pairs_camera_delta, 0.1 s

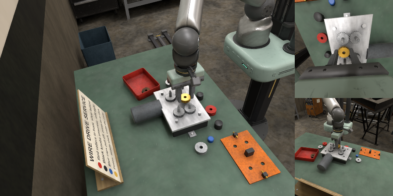R 134 -5 777, 12 69 71, -95 29 -13, 36. Camera 648, -12 -69 -71

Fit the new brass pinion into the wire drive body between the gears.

position x=+0 y=+1 z=+1 grip=-10
